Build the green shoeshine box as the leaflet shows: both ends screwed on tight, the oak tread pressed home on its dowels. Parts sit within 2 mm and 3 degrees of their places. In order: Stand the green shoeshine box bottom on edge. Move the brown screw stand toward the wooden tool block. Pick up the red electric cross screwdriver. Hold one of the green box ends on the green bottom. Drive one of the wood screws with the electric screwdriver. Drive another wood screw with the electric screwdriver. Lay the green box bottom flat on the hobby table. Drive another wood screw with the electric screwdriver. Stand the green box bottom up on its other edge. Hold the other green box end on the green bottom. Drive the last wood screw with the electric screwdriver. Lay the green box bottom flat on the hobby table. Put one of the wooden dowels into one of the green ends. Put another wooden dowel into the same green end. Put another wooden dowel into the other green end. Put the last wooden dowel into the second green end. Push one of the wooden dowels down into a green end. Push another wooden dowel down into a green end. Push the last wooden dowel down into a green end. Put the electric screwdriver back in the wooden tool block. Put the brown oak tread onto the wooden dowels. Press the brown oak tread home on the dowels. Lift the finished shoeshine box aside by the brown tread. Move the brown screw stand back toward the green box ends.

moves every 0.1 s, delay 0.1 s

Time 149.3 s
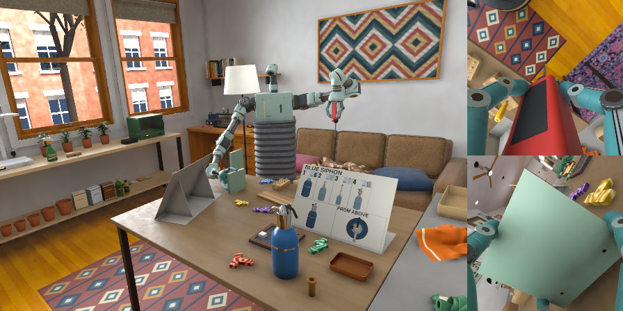C515 R493657688566500425499600499130t500437650i570537646m432536647e473623787 L653573717500600500588501547040t500526645i526485645m476486645e696539763

hold
hold
R497504497t500540496i424469490m576467487
R496505497
hold
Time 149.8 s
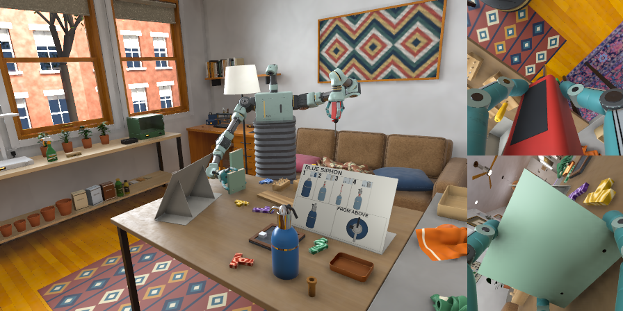C515 R493657688566500425499600499130t500437650i570537646m432536647e473622787 L653573717500600500588501547040t500526645i526485645m476486645e696539763

hold
R497504497
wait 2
R498507497500500499500
R498510498501500499500
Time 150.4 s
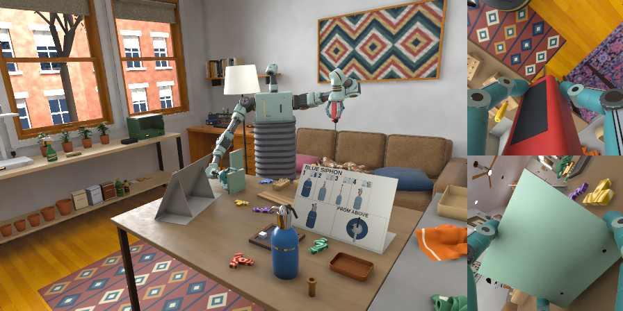C515 R493657688566500425499600499130t500437650i570537646m432536647e473622786 L653573717500600500588501547040t500526645i526485645m476486645e696539763

R499513498
R498513498501500499500t500530499i441471499m559470497
R498511498t500510501i480492505m521491505
Rt500499500i500501500m500501500 Li449524453
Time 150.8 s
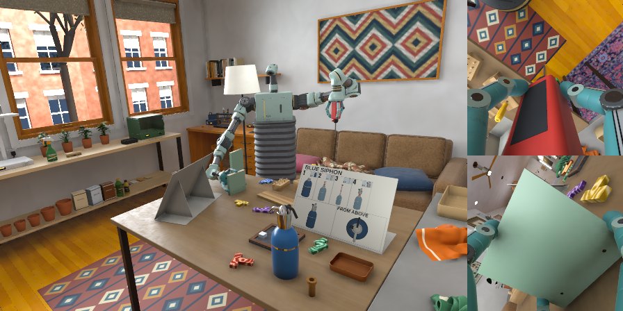C515 R493659688566500425500600500131t500436650i570536646m431535647e475622784 L653573717500600500588501547040t500526645i526485645m476486645e696539763

R498506497t500499500i501502500m499501500
Rt500498500i502502500m498501500
Rt500497501i502502500m498501500
Rt500481495i508508494m491508494
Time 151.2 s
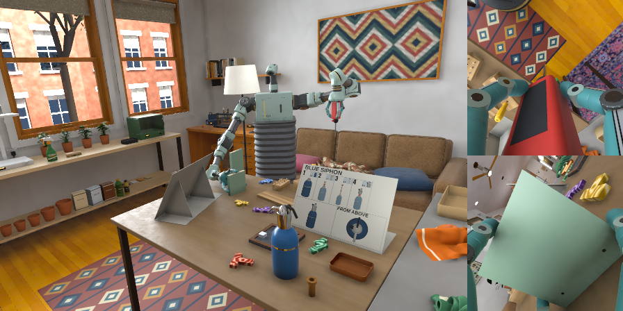C515 R493660688566500425500600500139t500433650i575538645m428538646e476622784 L653573717500600500588501547040t500526645i526485645m476486645e696539763

Rt500480493i507509493m491509492
Ri504506496m494506495
Rt500493496i499501500m500502499
Ri497499502m502500502
